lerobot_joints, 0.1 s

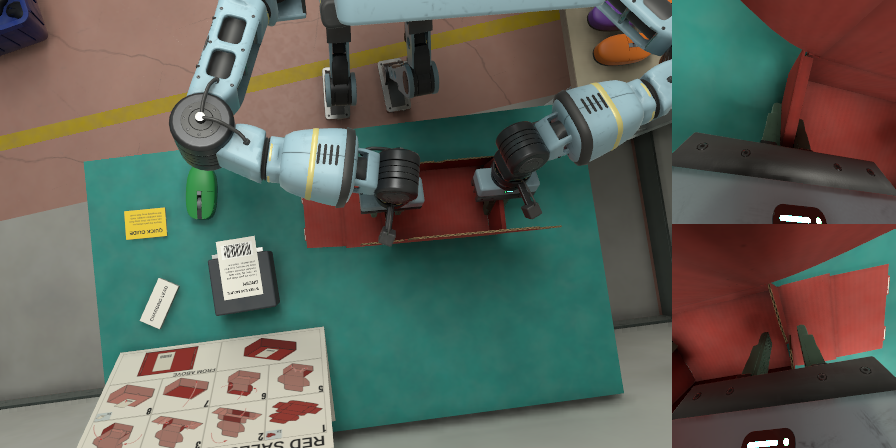R joints 140 27 -98 104 -87 84 -101, 525 -87 862, 17 -1 -99, -4 -100 0, 37. L joints 139 37 -106 115 -107 73 -99, 545 137 821, 40 -2 -92, -3 -100 1, 9. Torso joints 273. Base. Camera 603 -208 1869, -6 2 -100, 13 99 1
{"right_j1.pos": 139.5, "right_j2.pos": 26.9, "right_j3.pos": -97.5, "right_j4.pos": 104.0, "right_j5.pos": -87.4, "right_j6.pos": 84.1, "right_j7.pos": -101.2, "right_grip.pos": 34, "left_j1.pos": 139.0, "left_j2.pos": 36.7, "left_j3.pos": -106.0, "left_j4.pos": 115.4, "left_j5.pos": -106.8, "left_j6.pos": 73.0, "left_j7.pos": -99.5, "left_grip.pos": 8, "t1.pos": 273.4, "forward.pos": 0.0, "left.pos": 0.0, "turn_left.pos": 0.0}

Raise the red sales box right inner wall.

{"right_j1.pos": 142.3, "right_j2.pos": 29.9, "right_j3.pos": -94.5, "right_j4.pos": 104.8, "right_j5.pos": -84.4, "right_j6.pos": 86.3, "right_j7.pos": -103.1, "right_grip.pos": 53, "left_j1.pos": 137.6, "left_j2.pos": 37.1, "left_j3.pos": -107.7, "left_j4.pos": 116.6, "left_j5.pos": -111.9, "left_j6.pos": 71.6, "left_j7.pos": -97.1, "left_grip.pos": 6, "t1.pos": 273.0, "forward.pos": 0.0, "left.pos": 0.0, "turn_left.pos": 0.0}
